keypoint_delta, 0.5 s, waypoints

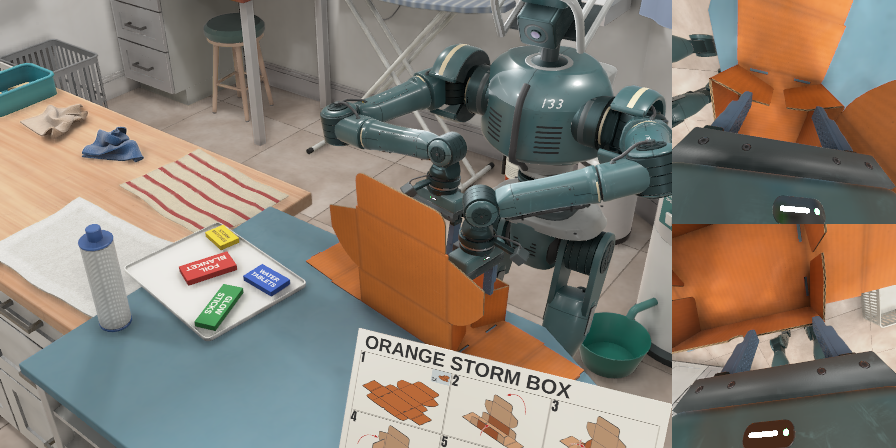R 173 981 1399, -9 99 -8, -67 0 75, 76. L 224 985 1204, -2 100 -1, -74 -2 -67, 85. Base. Camera 1086, -2 55 83, 100 4 0

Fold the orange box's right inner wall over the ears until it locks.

R441487532458499549539499457 L501519499508502505500497500 B500500500
